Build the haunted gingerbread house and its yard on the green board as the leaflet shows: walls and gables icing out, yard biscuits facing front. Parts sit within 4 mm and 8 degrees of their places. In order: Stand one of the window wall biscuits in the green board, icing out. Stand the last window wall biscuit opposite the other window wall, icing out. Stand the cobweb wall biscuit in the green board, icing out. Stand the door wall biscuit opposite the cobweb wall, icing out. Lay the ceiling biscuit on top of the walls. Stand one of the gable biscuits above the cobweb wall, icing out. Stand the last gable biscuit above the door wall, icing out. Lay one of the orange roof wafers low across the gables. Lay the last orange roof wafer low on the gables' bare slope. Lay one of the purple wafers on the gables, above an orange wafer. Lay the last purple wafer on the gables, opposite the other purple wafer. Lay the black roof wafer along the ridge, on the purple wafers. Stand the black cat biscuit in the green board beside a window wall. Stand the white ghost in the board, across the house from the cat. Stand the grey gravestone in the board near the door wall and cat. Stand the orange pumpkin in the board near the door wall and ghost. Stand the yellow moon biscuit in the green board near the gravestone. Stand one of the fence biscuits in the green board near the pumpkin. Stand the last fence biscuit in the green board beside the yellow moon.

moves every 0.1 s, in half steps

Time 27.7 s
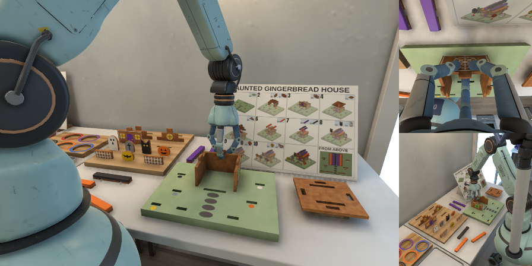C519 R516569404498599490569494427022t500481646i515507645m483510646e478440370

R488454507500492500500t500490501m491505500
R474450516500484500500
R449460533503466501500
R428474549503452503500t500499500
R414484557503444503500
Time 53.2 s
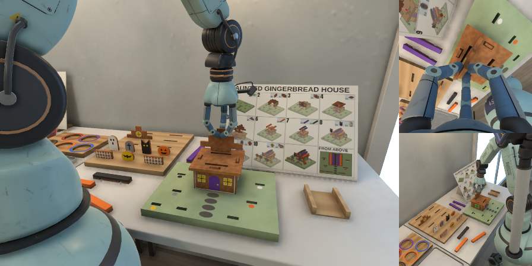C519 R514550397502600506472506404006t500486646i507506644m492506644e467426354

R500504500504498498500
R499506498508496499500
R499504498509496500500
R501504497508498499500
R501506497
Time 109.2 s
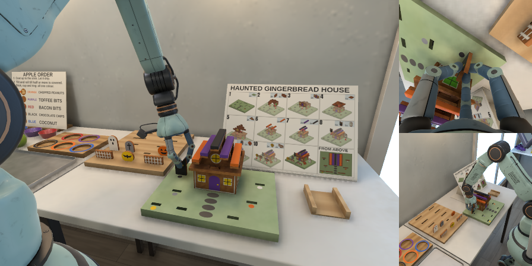C519 R484574400521597486529508596007t500487646i508507645m491507645e456443361

hold
Rt500503499i499498499m502498499
R500502500t500499500i499500500m501500500
Rt500498500i502501500m498501500
R500498500t500496500i504502500m496502500
R500482500t500490500i512506501m489505501
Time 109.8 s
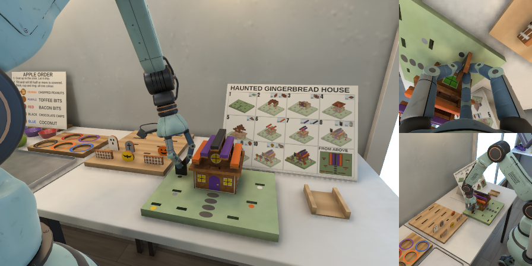C519 R484574400521597486529508596013t500483646i510508645m489508645e456443361

R498464501t500485500i516508501m485507501
R485450511502500504500t500489500i514506501m487506501
R467448523501500508500t500494500m492504501
R440460544503500512500i504501501m496502501
R415474561505500515500
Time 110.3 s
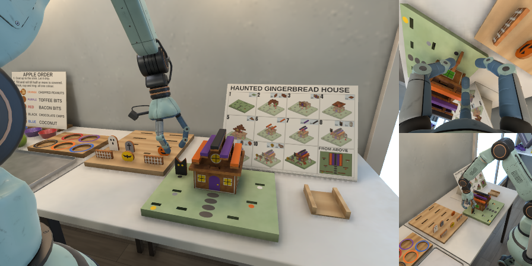C519 R474562407515598488528508596043t500470646i525515646m475515646e452437356

R404486570504500518500
R404494570504500520500
R400498572504500520500m499500500
R400500570504500520500
R400502572505500522500
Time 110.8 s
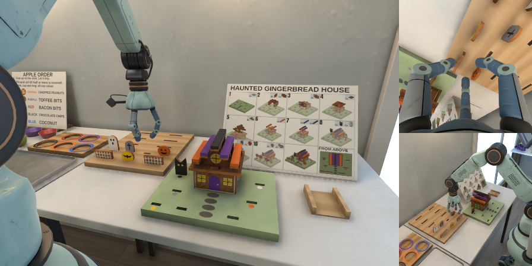C519 R447560426497600491526509596044t500470646i526515647m474515646e445443363

R402502571505500522500
R402500571505500522500
R402500571506500519500
R405504568506498519500
R415510561505498517500
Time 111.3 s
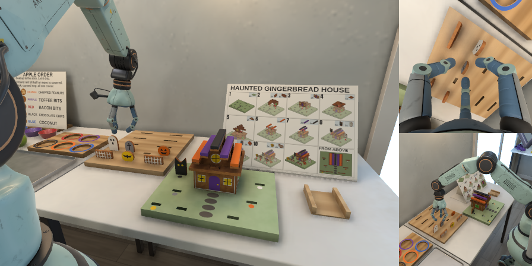C519 R420560445480598495523509597044t500470646i526515647m474515646e437453373

R437514545504500514500
R458518529502502510500
R482512514
R495506504
R501500502
hold
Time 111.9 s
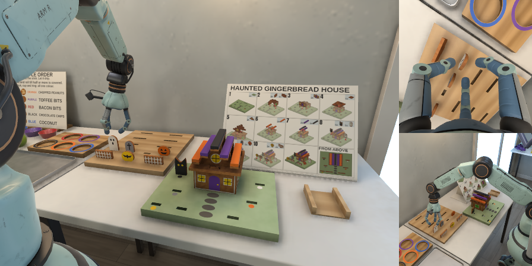C519 R413563450475597497523509597044t500470646i526515647m474515646e434460377

R500502500t500505500i495497500m505497500
R500518500501500502500t500512500i489494500m510494500
R500534500i489494500m510494500
R503540501t500512500i489494500m511494500
R500538500t500502499i496498498m503498498
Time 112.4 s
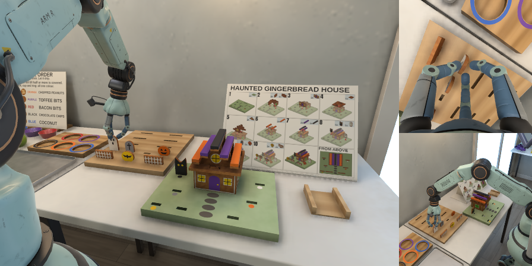C519 R413569450474596497523509597020t500482647i515509647m484509647e435463379

R500522500t500506498i492495496m508496497
Rt500501499i498498499m502499499
Rt500505499i495497499m505497499
R500500500t500506498i494496497m506496497
hold
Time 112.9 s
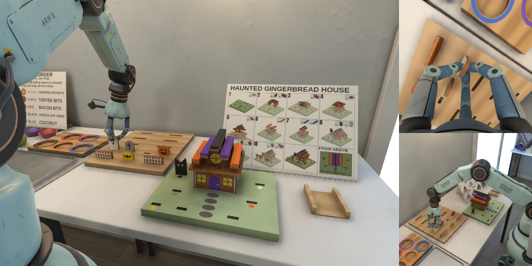C519 R413572450474596497523509597008t500486646i509506645m491507645e435464380

Rm504496498
R500498500i496496498m503497498
R500482500
R500464500m503497498
R504440498
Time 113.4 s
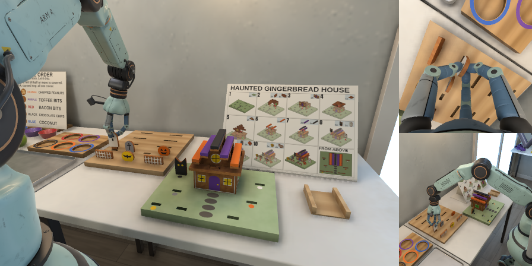C519 R413566450474596497523509597007t500486646i508506644m492506644e435462379

R509420496
R522404490
R538400481
R561408469500500500500
R580426458
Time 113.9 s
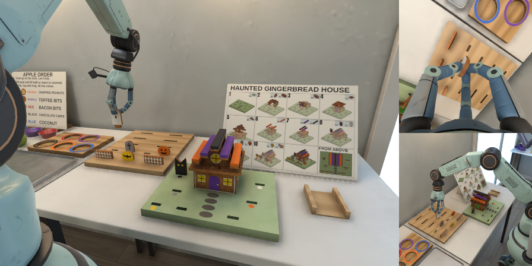C519 R423542445474596498524508597007t500486646i508506644m492506644e439448369

R595454452500500500500
R602476449
R606486447
R609486446499500498500
R607488445
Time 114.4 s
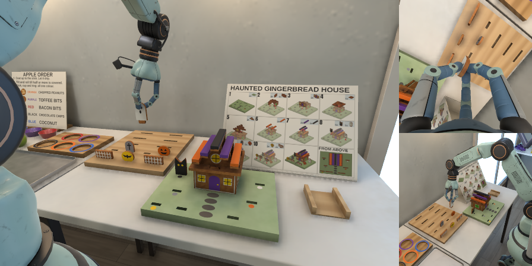C519 R449536432474597499524508597007t500486646i508506644m492506644e450437357

R605488445500502500500
R608488446
R608488446
R606488447499500498500
R605488445501500497500
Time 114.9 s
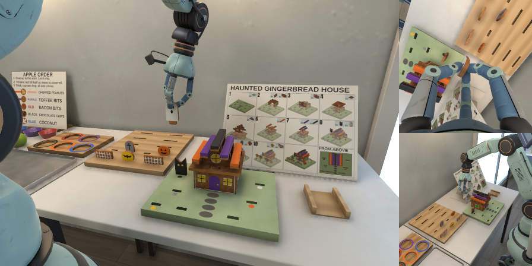C519 R481532415474597500525507597007t500486646i508506644m492506644e460433348

R605488445
R608488446
R608488446500502500500
R608488446
R608488446
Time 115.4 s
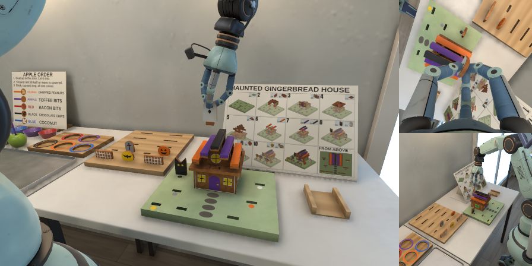C519 R507529402474597501526506596007t500486646i507506644m492506644e471433342

R606490447499500498500
R607496445
R605510445501502497500
R591538454
R575570463
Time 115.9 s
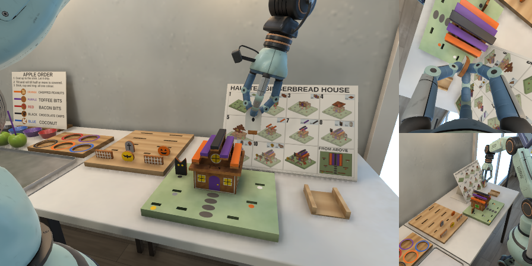C519 R534531387475597502527505596007t500486646i507506644m492506644e485439339

R547596477
R521612489
R505614496
R500600500
R498578501
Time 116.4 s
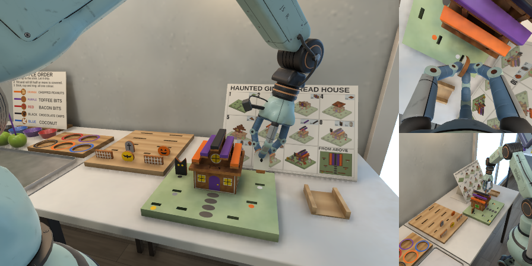C519 R541561384475597501526506596007t500486646i507506644m492506644e495452344

R497554499
R499526498
hold
hold
hold
R503502501497498503500
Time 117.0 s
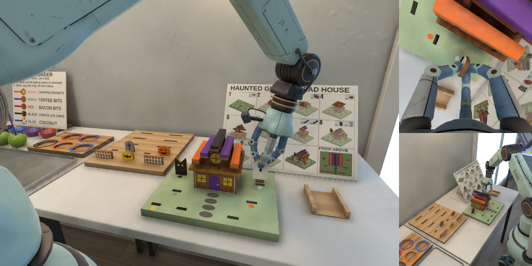C519 R541566384475597501527505596007t500486646i507506644m492506644e497455345

R504506500493496505500
R504508500
R500508500
R498510501
R500512500
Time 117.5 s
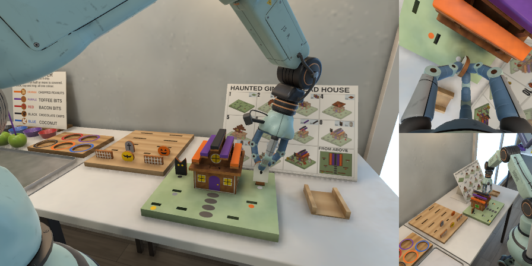C519 R541568384473596498525509596007t500486646i507506644m492506644e499458347

R500514500
R500512500
R500508500
hold
hold
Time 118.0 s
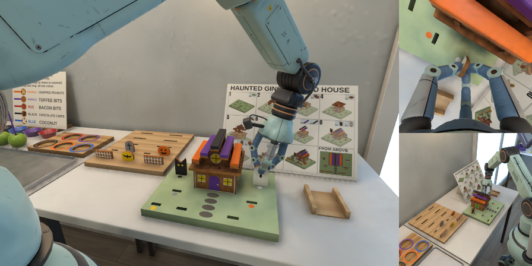C519 R542571384473596498525509596007t500486646i507506644m492506644e500459347

hold
R500500500501500502500t500503499i498498499m501498499
R500502500t500501500i499500500m501500500
Rt500498500i502501500m498501500
R500498500t500496500i504502500m496502500
R500482500t500489500i513506501m488506501
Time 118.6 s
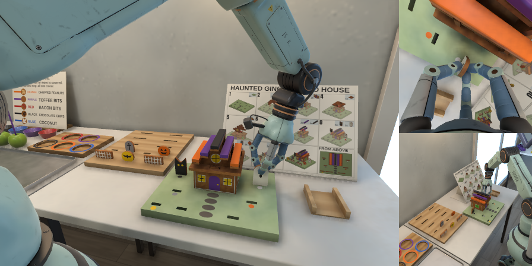C519 R542571384472596499525509597009t500484646i508507645m491507644e500460347

R500462500t500485500i516508501m485508502
R498444501t500489500i514507501m487506502
R496430502i508504501
R490410507499496498500m496501501
R480394513499494498500i502500501m498501501
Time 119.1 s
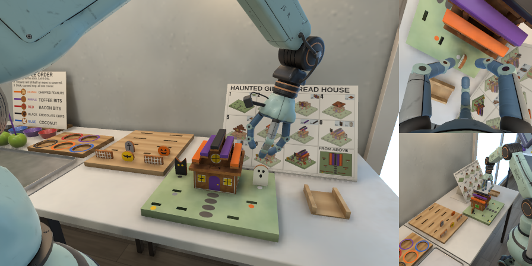C519 R541554384473596498524508597042t500470646i525515646m476514646e495451344

R456396524500488496500
R434418533500482496500
R412452547501476493500
R400490555503474492500
R393514555503472492500
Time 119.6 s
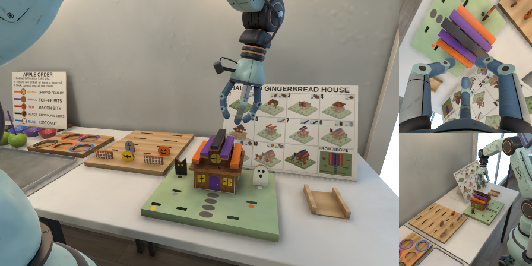C519 R522537395480598495507506600044t500470646i526515647m475515647e478438344

R393522555503472492500
R395524555505472491500
R393526555505472491500
R392526554505472491500
R396526552506472493500
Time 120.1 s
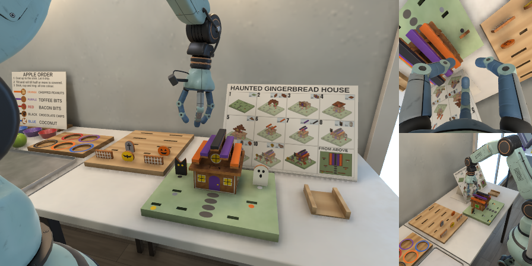C519 R493544410490599495481503598044t500470646i526515647m475515647e463435350

R396526552506472493500
R395526555508472494500
R395526555508472494500
R395526555508472494500
R393526555508472494500
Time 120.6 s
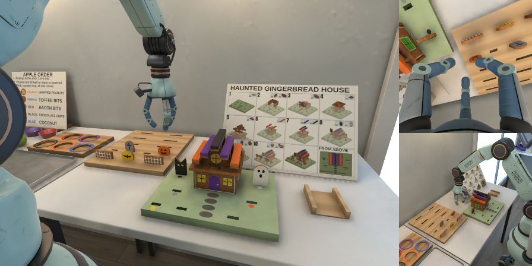C519 R465551425498600499456500590044t500470646i526515647m475515647e451438357

R392526554508472494500
R396528552509472496500
R398532551509472496500
R408538549509474496500
R418544542508478499500
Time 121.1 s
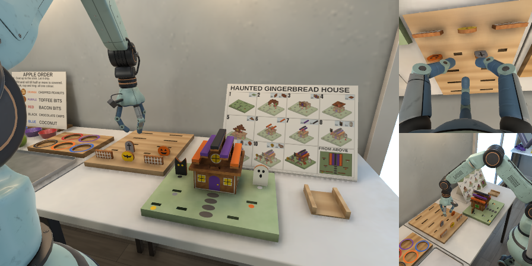C519 R437559439503600506434497575044t500470646i526515647m475515647e438445366

R447544528506486499500
R473538514504492500500
R492522506
R498508501
R500500500500500500500
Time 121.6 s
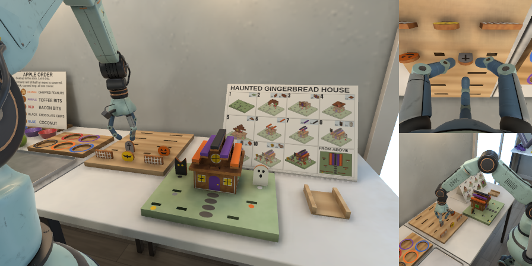C519 R429567444502600509429495570044t500470646i526515647m475515647e434451371

hold
hold
R499516498t500505500i495497500m505497500
R499532498t500511500i489494500m511494500
R499538498t500511501i489494500m511494500
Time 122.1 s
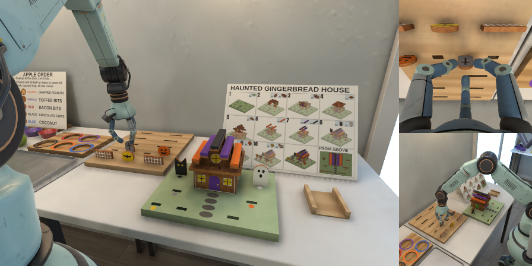C519 R429572443502600509429495570030t500477646i520511647m481511647e434452372

R500536500t500511501i489494500m511494500
R500520500t500505500i495497500m505497500
Rt500506500i496498500m504497500
R500500500t500504498i495497497m505497497
Rt500507497i491495495m509495495
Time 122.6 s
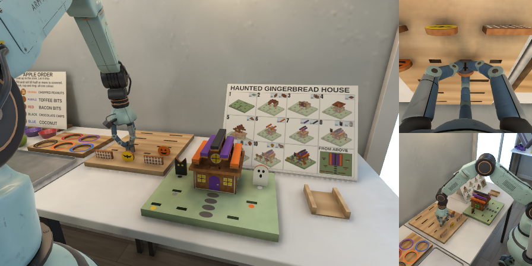C519 R429575443502600509429495570012t500486647i512506646m488507647e434455374

hold
Rt500506498m509494496
R500496500t500505498i494500498m509494495
R500482500
R501466497m508494495
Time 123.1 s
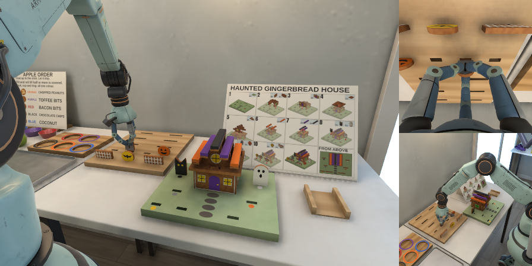C519 R429573444502600509429495570008t500488646i510504645m489507647e434454373

R509448490i494501498
R518438477
R538446453
R558458429
R570478415498502501500
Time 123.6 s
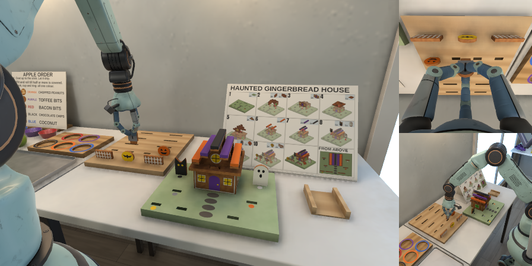C519 R439560431502599510429495570008t500489646i509504645m488507647e438441362

R571492412
R572500410i494502498m509493495
R572502410
R572504410
R572504410499502498500i494497497m509495495
